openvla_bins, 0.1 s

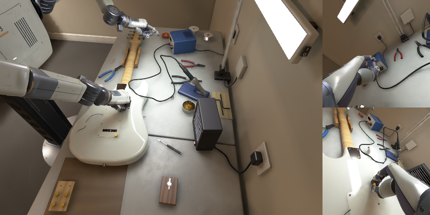R -173 3 801, 1 60 80, 76 -53 39, 3, tips 14 36 124, 24 54 126, 6 54 124, -10 43 55, -22 42 51. L -77 -390 1031, 37 49 79, -90 40 16, 0, tips 33 -78 94, 29 -110 121, 5 -40 64, -10 -37 59, -22 -37 54. Base. Camera 716, 0 -61 -79

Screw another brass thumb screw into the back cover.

129 128 128 128 154 161 0 129 128 127 128 128 128 128 128 128 128 128 128 128 128 128 128 128 128 128 128 128 0 128 128 128 128 128 128 128 128 128 128 128 128 128 128 128 128 128 128
